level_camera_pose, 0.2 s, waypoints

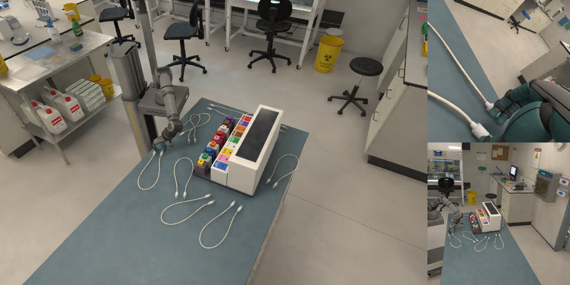R -311 1091 981, 1 100 0, -99 0 14, 24, tips 13 21 105, 20 57 105, 5 57 105. Base. Camera 1977, -1 72 69, 100 1 0
R422773495501600500401500514024t500500500i500500500m500500500 B500500500

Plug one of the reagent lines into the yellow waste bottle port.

R423775495501600500401501513017t500504499i500498500m500498500
